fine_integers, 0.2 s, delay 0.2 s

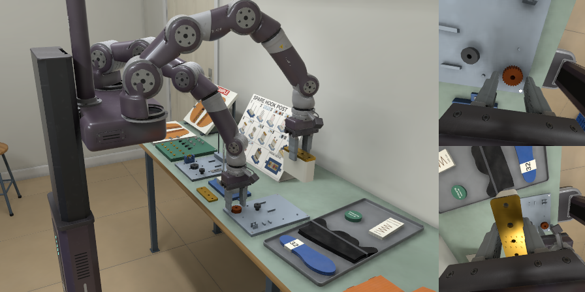R 507 -336 259, 0 1 -100, -100 -1 0, 39. L 376 -174 38, 0 -1 -100, -100 0 0, 46. Base. Camera -273 -1250 742, 44 82 -36, 88 -47 1
50676,-33561,25888,-22234,22111,49,3945,37585,-17408,3763,22130,-22193,28,4623,0,0,0

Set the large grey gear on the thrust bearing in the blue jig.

50639,-33545,26210,-22233,22108,33,41,36408,-12040,7678,22133,-22194,0,4623,-15,5,0
